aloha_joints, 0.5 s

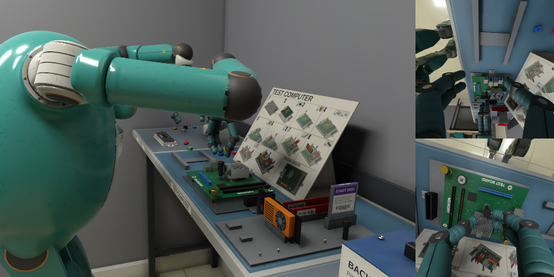R joints 84 44 -59 106 -95 100 150, 427 -79 962, 0 -1 -100, -29 96 -1, 25, tips 0 -22 145, 12 20 147, -12 21 146. L joints 80 76 -58 117 -72 74 58, 407 167 1012, 0 -38 -93, 100 0 0, 68, tips 0 43 145, 12 -42 147, -12 -42 147. Torso joints 475. Base. Camera 45 -966 1223, 35 91 -23, 94 -35 2
[1.397, 1.333, -1.015, 2.041, -1.254, 1.291, 1.006, 0.54, 0.000, 0.043, 0.145, 0.012, -0.042, 0.147, -0.012, -0.042, 0.147, 1.459, 0.761, -1.027, 1.848, -1.659, 1.746, 2.627, 0.20, 0.000, -0.022, 0.145, 0.012, 0.020, 0.147, -0.012, 0.021, 0.146, 0.475, 0.000, 0.000, 0.000]

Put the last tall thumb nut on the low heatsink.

[1.395, 1.334, -1.016, 2.041, -1.254, 1.290, 1.005, 0.54, 0.000, 0.043, 0.145, 0.012, -0.042, 0.147, -0.012, -0.043, 0.147, 1.477, 0.991, -1.036, 1.826, -1.565, 1.704, 2.137, 0.20, 0.000, -0.021, 0.145, 0.012, 0.021, 0.147, -0.012, 0.021, 0.146, 0.475, 0.000, 0.000, 0.000]
